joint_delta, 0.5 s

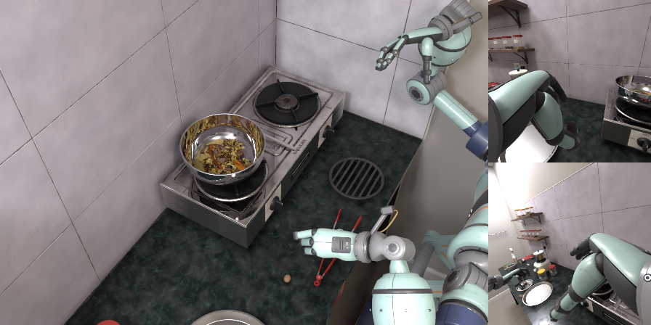R joints 100 17 -11 99 86 -101 68, 389 -63 535, -12 78 -61, 87 38 31, 96, tips 15 -12 123, 21 106 124, 4 106 125, -13 107 122. L joints 23 94 27 138 -105 84 -86, 418 351 324, 58 -28 -77, -72 -61 -32, 27, tips 16 -18 107, 16 -76 108, 6 -44 74, -10 -41 66. Torso joints 253. Camera 154 1006 1382, 37 -55 -75, -85 -53 -3

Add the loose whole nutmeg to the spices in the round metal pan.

L457369481509406471236501t500500500i500500500m500500499r500500500
